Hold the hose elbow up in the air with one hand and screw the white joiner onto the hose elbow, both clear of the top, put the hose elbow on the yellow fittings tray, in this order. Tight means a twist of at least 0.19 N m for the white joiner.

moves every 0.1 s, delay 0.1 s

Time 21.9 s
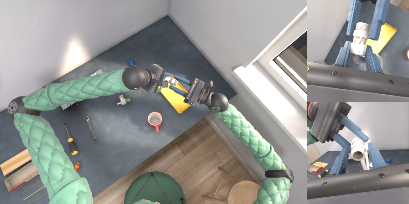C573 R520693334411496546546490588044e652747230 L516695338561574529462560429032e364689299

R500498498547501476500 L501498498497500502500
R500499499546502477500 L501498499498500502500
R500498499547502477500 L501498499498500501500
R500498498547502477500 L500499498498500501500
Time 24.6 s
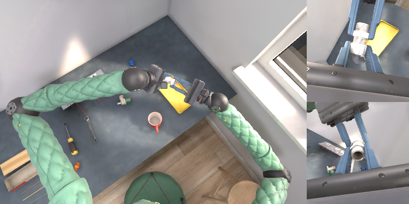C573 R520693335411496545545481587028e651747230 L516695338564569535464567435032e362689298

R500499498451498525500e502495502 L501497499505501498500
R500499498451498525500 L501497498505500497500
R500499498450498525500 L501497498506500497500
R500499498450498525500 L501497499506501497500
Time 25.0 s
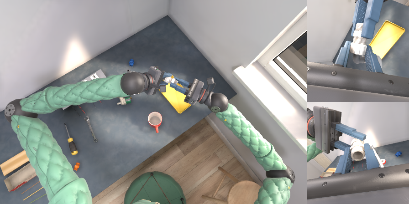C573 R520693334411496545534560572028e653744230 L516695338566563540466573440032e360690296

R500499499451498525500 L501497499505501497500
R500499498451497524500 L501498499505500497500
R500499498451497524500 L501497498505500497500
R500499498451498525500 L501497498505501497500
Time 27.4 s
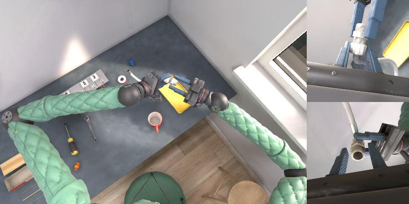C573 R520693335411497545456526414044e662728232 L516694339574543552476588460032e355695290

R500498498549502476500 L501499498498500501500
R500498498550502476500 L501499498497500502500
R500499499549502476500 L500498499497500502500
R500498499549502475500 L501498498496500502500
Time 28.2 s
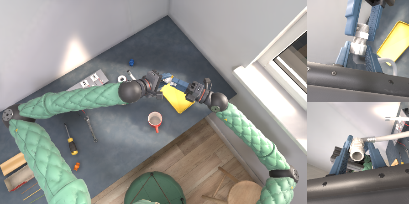C573 R519693335411497545512594531044e654742231 L516695339570554546471581449032e357693292

R500498498549502475500 L500499499494500504500
R500497498550502475500 L500498499494499504500
R500499498549502476500 L501499498493499504500
R501499499548502476500 L501499498493500503500
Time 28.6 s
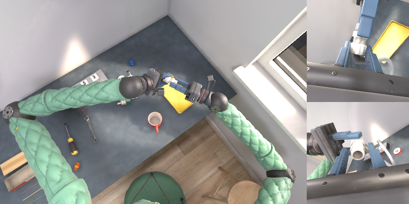C573 R519693335411497545538549578044e653745231 L516695339567561541468575442032e359690295

R501498499550502475500 L501499498493500503500
R500498498550502475500 L500499498494500504500
R500498498549502476500 L500498498494500504500
R500498498550502475500 L501498497494500504500
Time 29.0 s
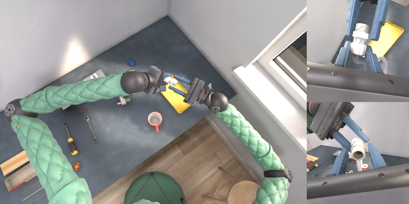C573 R519693335411497545544469584044e651748230 L516695339564568535464567435032e361689297

R500498498549502476500 L501498497494500503500
R501498498548501476500 L500499498495500503500
R501499499548502475500 L500498498495500503500
R500498499550502475500 L501498498496499503500
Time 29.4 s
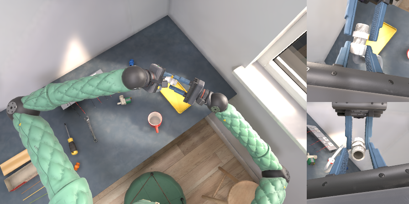C573 R519693335411497545518406528044e650749230 L516695338561574528461559429032e364688299

R500498498549502476500 L501498499496499502500
R501499498549502475500e497502502 L500499499497500502500
R501499498549502474500 L500499498498500501500
R500498498549502475500 L501499498499500501500
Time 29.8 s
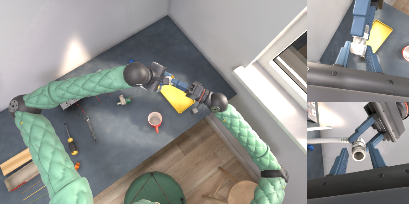C573 R519693335411497545481412457044e649750230 L516695338559577525460555426032e365688300

R500498498546502477500 L501498498499500501500
R501498499529501486500
R501498499511500495500
hold
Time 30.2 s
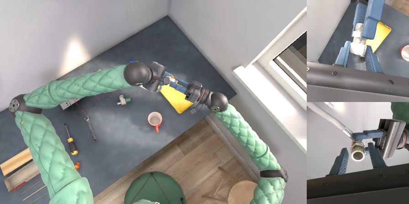C573 R519693335411496545467436430044e649751230 L516695338558577525460554426032e366687301

R500498498500500500460
R500498498500500500460
R501498498500500500460
R501498498500500500460
L500498499
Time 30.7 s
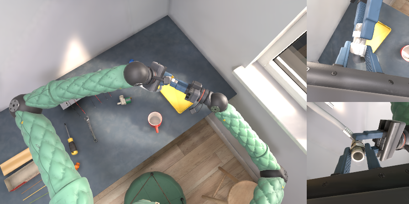C573 R519693335411496545467436430028e649751230 L516695338558577525460554426032e366687301

hold
R501499499497500502500
R501499498480499510500 L500498499502500499500
R501498498461499519500 L501498499504500498500
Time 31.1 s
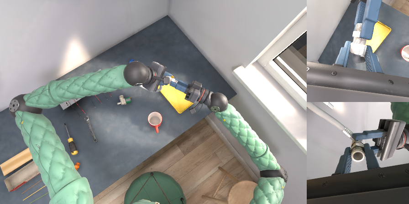C573 R519693335411496545472426439028e649751230 L516695338559577525460555426032e365688301

R501498498453499524500 L500497498505500498500
R500499498451498525500 L500498498505500498500
R501499499450498525500 L500498499505500498500
R501499499451499525500e501497501 L500497499505501498500
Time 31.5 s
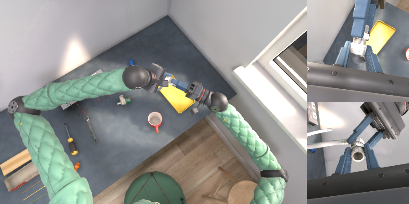C573 R519693335411497545511402514028e649750231 L516695338562572531463562431032e363689299

R501499499451499525500 L501497499505501498500
R501499498451498525500 L501497498504500498500
R501499498451498525500 L500497498504500498500
R501499499451498524500 L500497499505501498500
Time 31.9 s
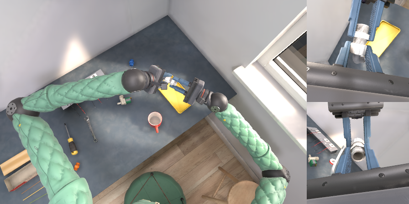C573 R519693335411496545537437568028e650748231 L516695338564569535464566435032e362689298

R500499499451498524500 L500497499505501497500
R500499498451498525500e501496502 L500497498505500497500
R500499498451498525500 L500497498505500498500
R501499498451498525500 L501497499504501498500
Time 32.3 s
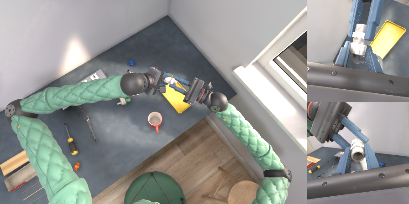C573 R519693335411496545543525587028e652746231 L516695338566563540466573440032e360690296

R501500498452498524500 L501497499504501497500
R500499498452498524500 L501497499505500497500
R500499497451498525500 L500497499505500497500
R500499497452498525500 L500497499504500498500
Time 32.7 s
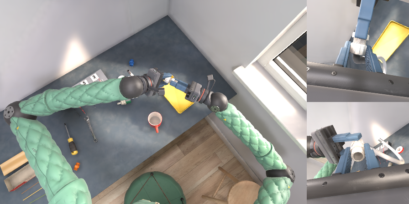C573 R519693335411496545519588544028e653744231 L516695338569558543468578445032e358692294

R500499498452498524500 L501497499504500498500
R501499498450498525500 L501497499505500497500e499502498
R500499498452498524500 L501497499505500497500
R500498498451498525500e504492503 L500497499505500497500
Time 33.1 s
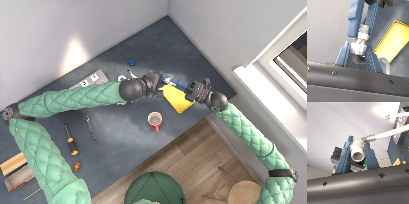C573 R519693335411496545483595474028e655741232 L516695339571553547471582451032e357692293

R500498497452498525500 L500498499505500497500
R501498497450498525500 L501498499505500497500
R501498498451498525500 L501498499504500498500
R501498498451498525500 L501498499504500498500
